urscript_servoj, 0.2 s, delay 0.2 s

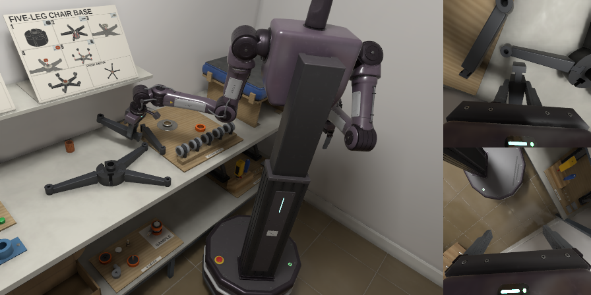R joints -41 2 -5 128 35 -87 45, 239 -245 108, 0 0 -100, 96 26 0, 110. L joints 7 1 82 94 22 -82 -33, 150 654 107, 9 23 -97, -95 32 -2, 33. Torso joints 833. Base. Camera -1095 384 961, 81 -9 -58, -2 -99 13
servoj([-0.7075, 0.0350, -0.0850, 2.2375, 0.6073, -1.5209, 0.7842]) # right
rq_move(0) # right
servoj([0.1224, 0.0203, 1.4328, 1.6393, 0.3796, -1.4256, -0.5821]) # left
rq_move(180) # left
set_torso([0.833])
set_base([0.000, 0.000, 0.0000])

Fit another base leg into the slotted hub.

servoj([-0.7070, 0.0308, -0.0809, 2.2368, 0.6062, -1.5208, 0.7796]) # right
servoj([0.0211, 0.3842, 1.6420, 1.2078, 0.1336, -1.5352, -0.8234]) # left
rq_move(255) # left
set_base([0.000, 0.000, 0.0001])
